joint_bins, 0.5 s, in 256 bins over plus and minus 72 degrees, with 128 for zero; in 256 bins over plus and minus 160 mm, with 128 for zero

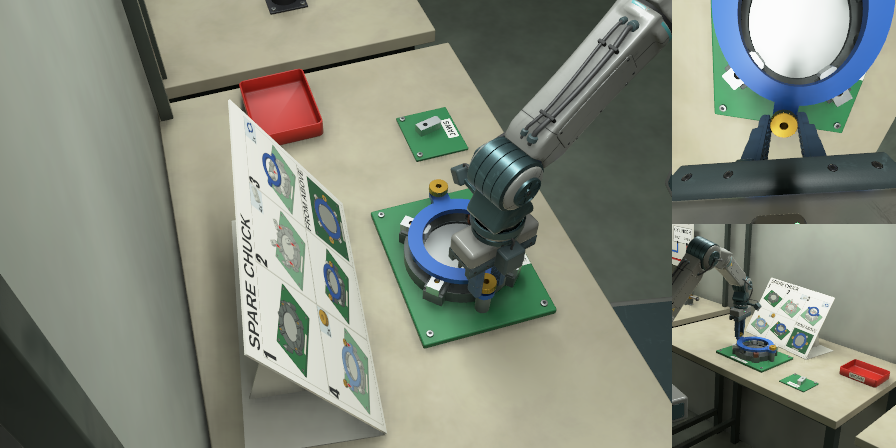R joints 1 34 25 94 -17 56 -85, 574 158 79, 0 0 -100, -90 -43 0, 29. Torso joints 481. Base. Camera 781 741 938, 0 -64 -77, -100 8 -6

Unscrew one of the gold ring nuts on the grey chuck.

143 134 152 128 110 133 37 1 128 128 128 128
